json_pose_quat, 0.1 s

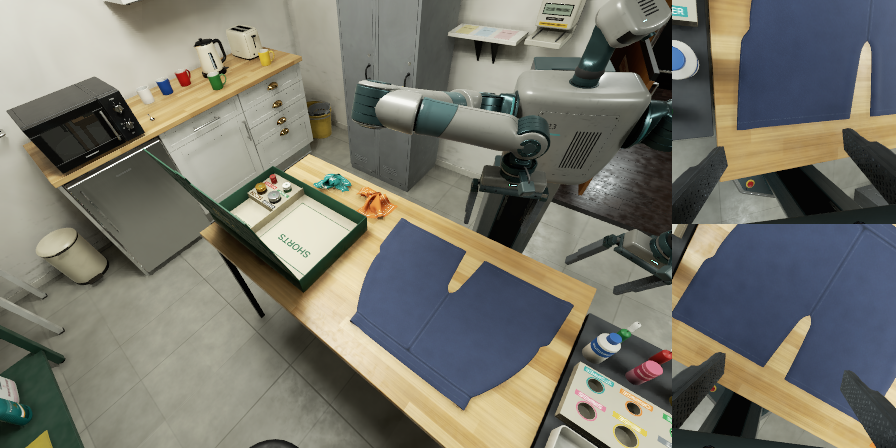R 419 -163 319, 0 0 -100, 0 -100 0, 128. L 435 108 201, -16 -34 -93, -21 -90 37, 128. Base. Camera 1066 -314 978, -61 -29 -74, -32 94 -11
{"right": {"position": [0.419, -0.163, 0.319], "rotation": [0.001, 1.000, -0.002, 0.001], "gripper": 0.128}, "left": {"position": [0.435, 0.108, 0.201], "rotation": [0.183, 0.974, -0.119, -0.059], "gripper": 0.128}, "base": [0.000, 0.000, 0.000]}

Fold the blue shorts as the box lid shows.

{"right": {"position": [0.418, -0.163, 0.319], "rotation": [0.001, 1.000, -0.002, 0.002]}, "left": {"position": [0.433, 0.098, 0.192], "rotation": [0.128, 0.979, -0.150, -0.045]}}
